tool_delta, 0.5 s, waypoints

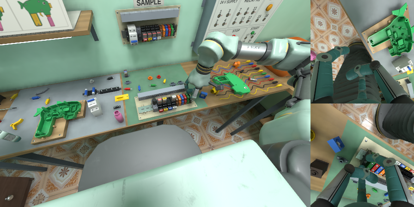R 189 425 360, -1 100 1, -97 -1 -26, 28, tips 0 27 106, 18 9 145, -18 9 145. L -464 328 115, 0 100 0, -26 0 97, 60, tips 0 -28 106, 38 -22 147, -37 -22 146. Base. Head -15 55. Camera 476, 0 82 58, 100 0 0

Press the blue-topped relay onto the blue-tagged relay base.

R499498501500501500506t500500499i501505503m498504503 L499502500500500500501t500500499i500500500m500500500 B500500500 E500500
